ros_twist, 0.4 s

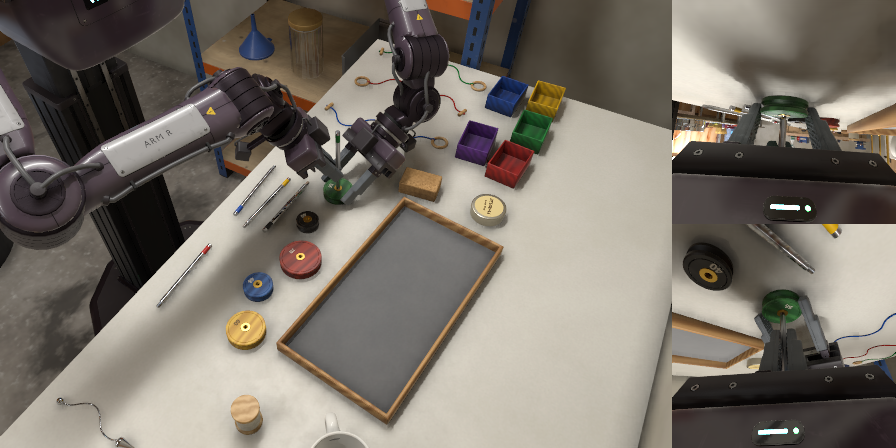R 418 127 861, 38 43 -82, -74 68 1, 7. L 423 132 819, -27 -75 -60, 94 -34 0, 54. Camera 846 -446 1571, -38 52 -77, 81 59 0

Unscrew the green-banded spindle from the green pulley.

right_twist: {linear: {x: 0.011, y: -0.003, z: 0.001}, angular: {x: 0.00, y: 0.00, z: 1.85}}
right_gripper: {position: 0.000}
left_twist: {linear: {x: -0.001, y: -0.001, z: 0.000}, angular: {x: 0.00, y: 0.00, z: 0.00}}
left_gripper: {position: 0.045}
